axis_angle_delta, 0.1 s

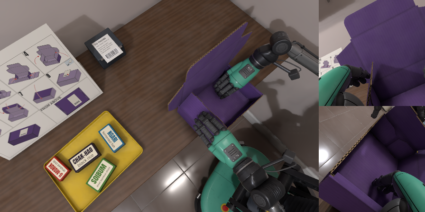R 455 -244 779, 11 -7 -99, 24 97 -5, 92, tips 16 -4 124, 21 104 125, 4 102 125, -12 103 122, -28 101 104. L 435 -36 860, 50 -32 -80, -82 11 -56, 96, tips 15 12 123, 20 -109 123, 4 -106 125, -13 -107 121, -28 -105 102. Base. Camera 492 147 1449, 21 -23 -95, -80 -60 -3

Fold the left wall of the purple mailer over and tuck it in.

right position: -0.1 -0.1 -1.1; rotation: -0.81 0.59 0.03 2.4; gripper: 9.2; thumb: -0.1 0.0 0.0; index: 0.0 -0.2 0.1; middle: 0.1 0.1 0.1; ring: 0.0 0.1 0.0; little: 0.0 0.0 0.0
left position: 0.3 -1.5 -1.3; rotation: 0.87 0.27 -0.43 9.4; thumb: 0.1 0.0 0.0; index: 0.1 0.2 0.1; middle: 0.1 0.0 0.0; ring: 0.0 0.0 0.0; little: 0.0 0.1 0.0
base: 0.0 0.0 0.0
